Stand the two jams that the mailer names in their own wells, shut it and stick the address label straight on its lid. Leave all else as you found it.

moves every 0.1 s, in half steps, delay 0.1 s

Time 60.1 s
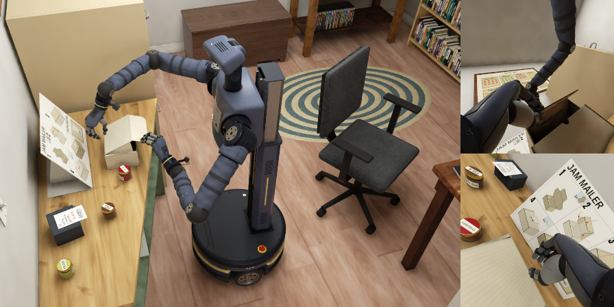C544 R352843637510599509427514433018t515530624i521563626m504563625r487564622l472566610e407793717 L404843632415512551497596473000t515464625i521449626m504448625r487450623l472450609e470845526

L484458497507492481500e496498500
L482458496506492483500e490494502
L479458497506492483500e489494504
L479462497506492483500e488494507
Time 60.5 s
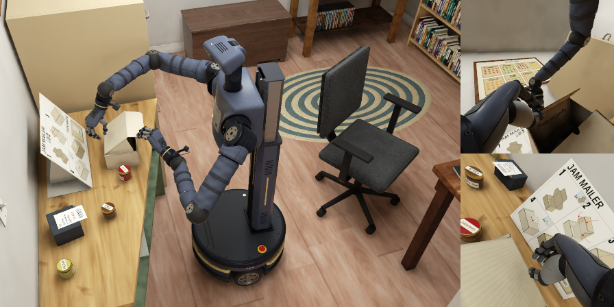C544 R352843637510599509427514433018t515530624i521563626m504563625r487564622l472566610e407793717 L400834632414521547511597478000t515463625i521449626m505448625r487450623l472450609e468844527

L484470497504492487500e486494506
L490480497504494491500t502487496i500503498r501504498
L494490499
L498498499501498498500
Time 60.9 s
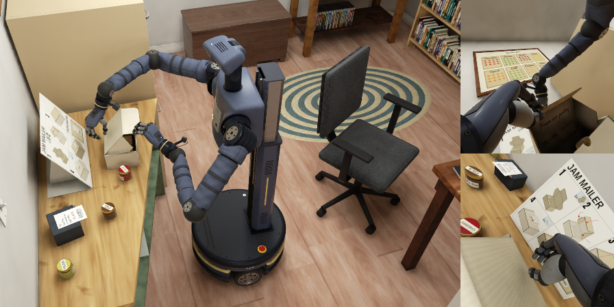C544 R352843637510599509427514433018t515530624i521563626m504563625r487564622l472566610e407793717 L397829631414527544521596482000t515464625i521449626m505448625r487451622l472450609e466844527

L498500499
hold
hold
hold
R503506499 Lt501493498i500501500r501501499
